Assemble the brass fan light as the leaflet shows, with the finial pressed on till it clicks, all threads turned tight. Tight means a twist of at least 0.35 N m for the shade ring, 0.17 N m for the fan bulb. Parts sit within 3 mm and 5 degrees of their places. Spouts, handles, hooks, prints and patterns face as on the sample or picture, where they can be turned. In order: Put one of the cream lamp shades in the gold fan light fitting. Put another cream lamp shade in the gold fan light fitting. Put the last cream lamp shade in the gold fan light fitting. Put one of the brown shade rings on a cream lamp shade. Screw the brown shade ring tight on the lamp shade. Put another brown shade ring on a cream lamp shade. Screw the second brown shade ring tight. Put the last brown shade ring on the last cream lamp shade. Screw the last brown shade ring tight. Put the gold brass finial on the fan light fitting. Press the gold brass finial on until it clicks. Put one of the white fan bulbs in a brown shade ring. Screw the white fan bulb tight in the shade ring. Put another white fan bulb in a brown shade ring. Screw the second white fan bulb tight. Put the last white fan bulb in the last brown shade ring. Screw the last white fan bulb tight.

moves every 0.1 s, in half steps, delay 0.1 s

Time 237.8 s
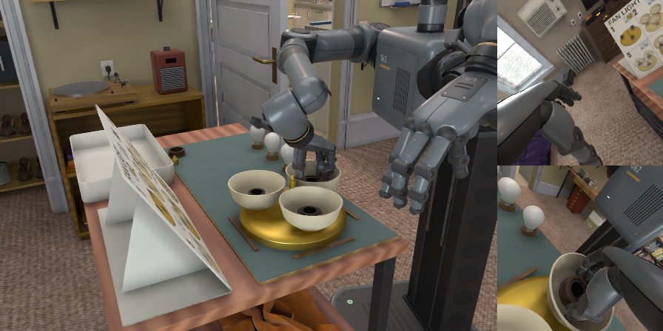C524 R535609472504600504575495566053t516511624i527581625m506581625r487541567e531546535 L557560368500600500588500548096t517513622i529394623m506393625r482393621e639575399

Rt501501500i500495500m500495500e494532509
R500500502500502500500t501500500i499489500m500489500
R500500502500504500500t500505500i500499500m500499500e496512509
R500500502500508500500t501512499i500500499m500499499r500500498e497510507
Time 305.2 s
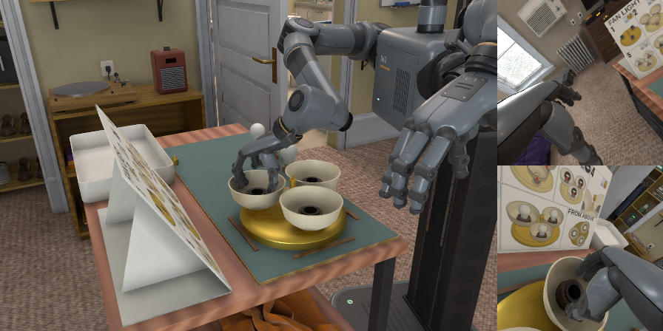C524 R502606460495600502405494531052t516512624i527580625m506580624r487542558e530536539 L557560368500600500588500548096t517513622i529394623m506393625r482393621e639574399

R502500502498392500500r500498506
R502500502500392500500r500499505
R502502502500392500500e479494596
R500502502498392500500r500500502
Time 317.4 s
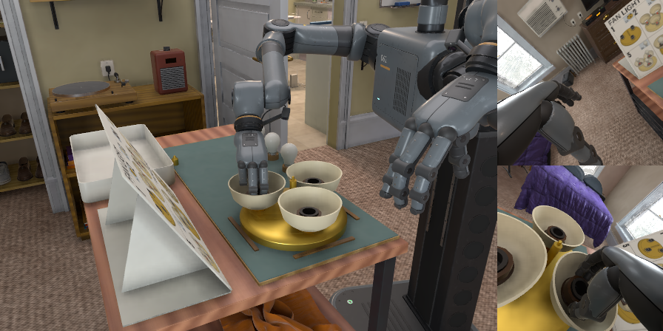C524 R503611460500600495501495400048t513515623i526578624m506580624r486543556e521542571 L557560368500600500588500548096t517513622i529394623m506393625r482393621e639574399

R497432506500508500500t502495500i500505500m500505500r500499505
R498428510500514500500t503498500i500503500m500502500r500497506e509450518
R491442525500524500500t503501500m500498500r500498506
R481466543500534500500t502502500i500499500m500497500r500499505
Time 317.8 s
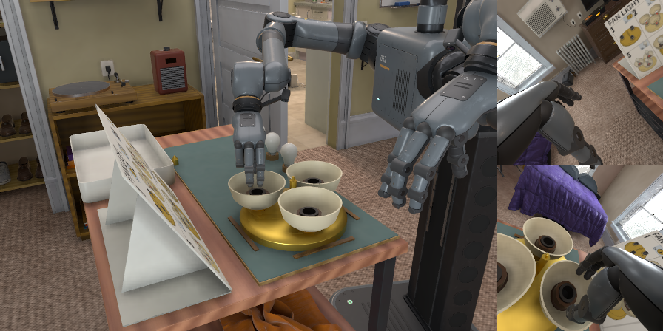C524 R501597462500600494493494400056t515510623i527582624m506584624r487540562e523533575 L556559368500600500588500548096t517513622i529394623m506393625r482393621e639574399

R478486553500538500500
R477494553500538500500r500500502
R476502550500540500500m500499500
R477504546500540500500
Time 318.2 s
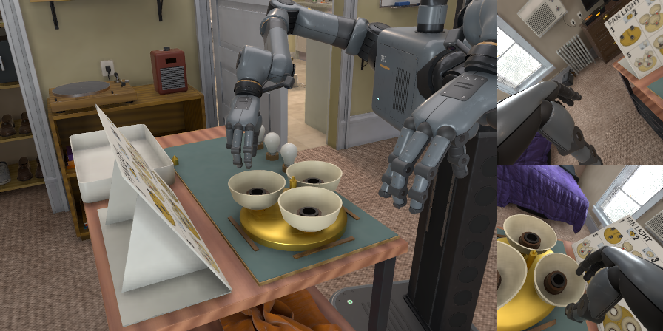C524 R497594472498600495466494406053t516512623i527581624m506582624r487540566e525527585 L557559368500600500588500548096t517513622i529394623m506393625r482393621e639574399

R477506544500538500500
R477508544498538500500
R477508542498538500500
R478510540500538500500
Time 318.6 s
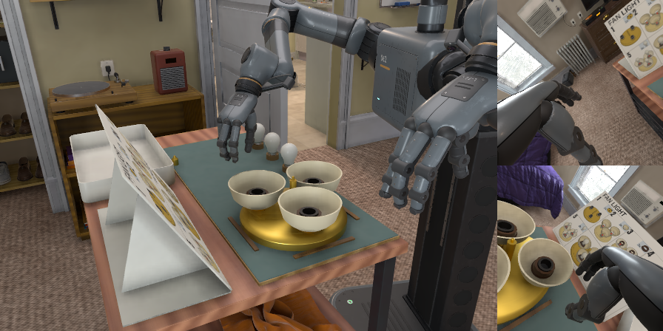C524 R492595482496600495440493420053t516512623i527581624m506581625r487540566e526529592 L557560368500600500588500548096t517513622i529394623m506393625r482393621e639574399

R476510538500540500500e504502513
R476510538500540500500
R476510538500538500500
R477510536500538500500
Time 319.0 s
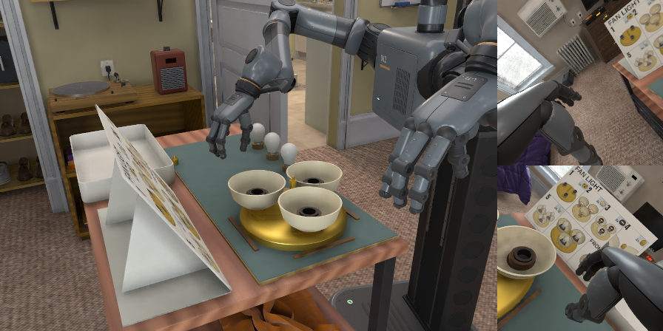C524 R487597490495600496420493441053t516512623i527581624m506581625r487540566e527530595 L557560368500600500588500548096t517513622i529394623m506393625r482393621e639574399

R475508536500538500500
R475508536500538502500
R475508536502538502500
R475510534502538500500e498498491
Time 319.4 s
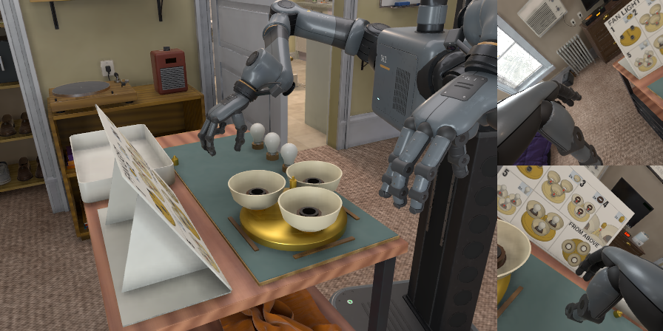C524 R481599498493600497406492466053t516512623i527581624m506581625r487540566e527532595 L557560368500600500588500548096t517513622i529394623m506393625r482393621e639574399

R473510533500538500500e496498487
R473508531500538500500
R473510531500538500500
R473510533500540500500
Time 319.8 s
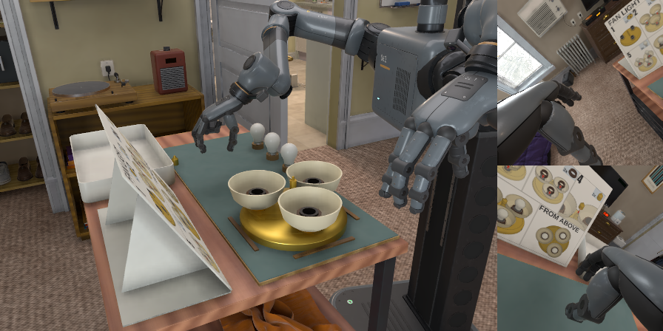C524 R476601505492600499401492494053t516512623i527581624m506581625r487540566e526532593 L557559368500600500588500548096t517513622i529394623m506393625r482393621e639574399

R473510533500540500500
R471508531502538500500
R470508531502538500500e494504480
R469508533500538502500e494502478
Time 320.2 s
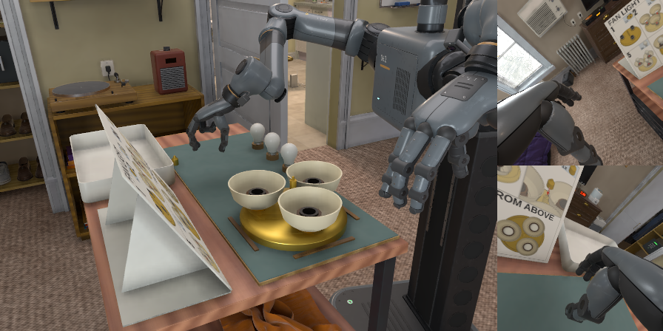C524 R470603513493600502403492522053t516512623i527581624m506581625r487540566e525534590 L557560368500600500588500548096t517513622i529394623m506393625r482393621e639574399

R469510533500538502500
R467508532502538500500
R466510530502538500500
R465510532500538500500
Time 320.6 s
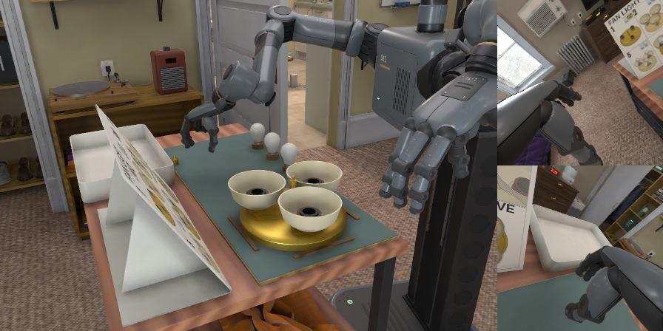C524 R462605520493600504413491549053t516512623i527581624m506581625r487540566e523536586 L557559368500600500588500548096t517513622i529394623m506393625r482393621e639574399

R465512532500538500500
R463512533500538500500
R461512533502538500500
R457512532502538500500e495514462
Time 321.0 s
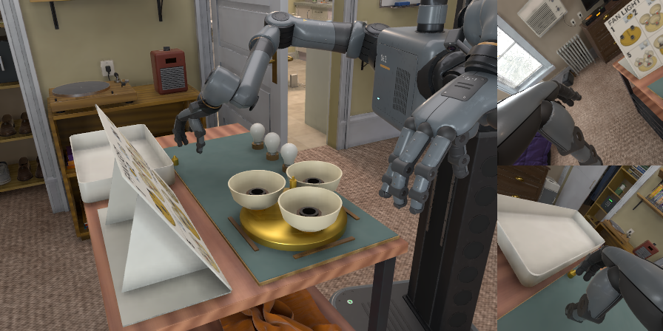C524 R455607527494600506431492572053t516512623i527581624m506581625r487540566e522540580 L557559368500600500588500548096t517513622i529394623m506393625r482393621e639574399

R455516532500538502500
R455516534500538502500
R461522531502534500500
R467522522502528500500
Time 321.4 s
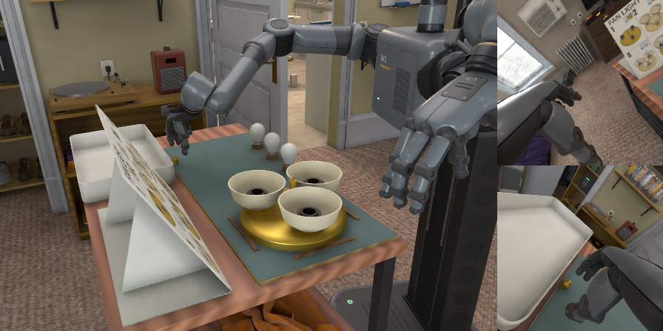C524 R445610534496600508454491588053t516512623i527581624m506581625r487540566e521546571 L557560368500600500588500548096t517513622i529394623m506393625r482393621e639574399

R481514513
R495504505500504502500
hold
hold
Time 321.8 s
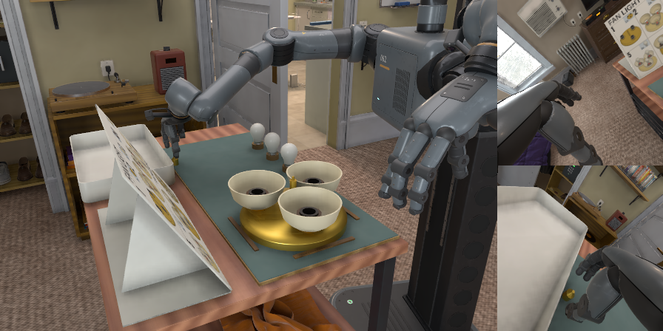C524 R442613536496600509462490592053t516512623i527581624m506581625r487540566e521548568 L557560368500600500588500548096t517513622i529394623m506393625r482393621e639574399

R500506502500500500500t500503500i500497500m500497500
R497514504t500506500i500495500m500495500
R499522506m500495500
R499526504t500504500i500495500m500495500
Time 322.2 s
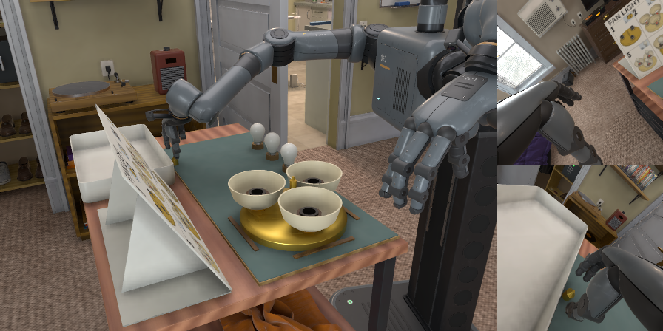C524 R442615537496600509462490592045t516516623i526578624m506577625r487540566e521550568 L557560368500600500588500548096t517513622i529394623m506393625r482393621e639574399

R500528502t500503500
R500524500t501502500i500499500
R500520500t501514498i500494499m500493498r500500498
R500514500t500500501i500500501m500499500r500500501
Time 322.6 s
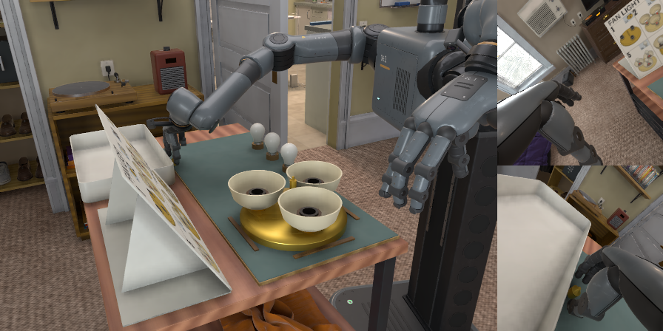C524 R442621537496600509462490592037t517520623i526574624m506573624r487540566e521553567 L557560368500600500588500548096t517513622i529394623m506393625r482393621e639574399

Rt501509499i500494499m500496499r500500499
Rt500495501i500502500m500503501r500500501
hold
hold
